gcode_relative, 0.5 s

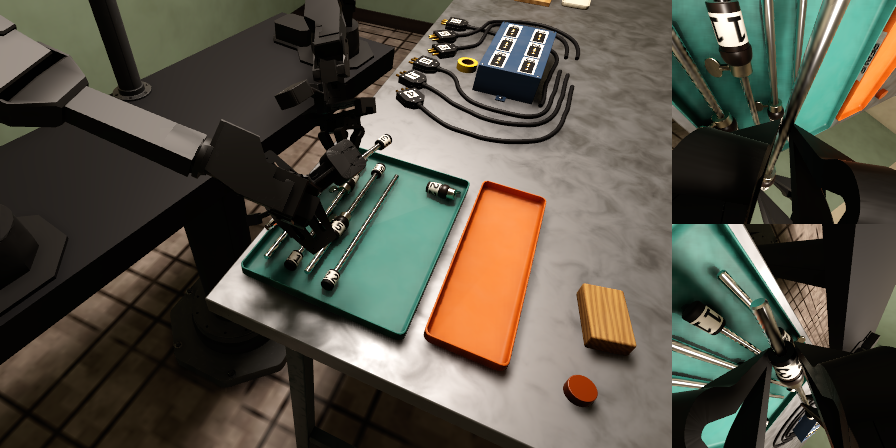R 411 -152 92, -43 50 -75, -83 11 55, 22. L 420 -14 96, 47 -42 -78, 83 -9 55, 9. Camera 754 -538 587, -39 58 -72, 82 57 2

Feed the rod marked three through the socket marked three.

T1 G91 G1 X4.3 Y33.3 Z0.2 A-0.1 B-0.2 C-0.1 S11.6
T2 G91 G1 X-0.3 Y-10.2 Z-0.4 A0.0 B0.0 C0.0 S0.0
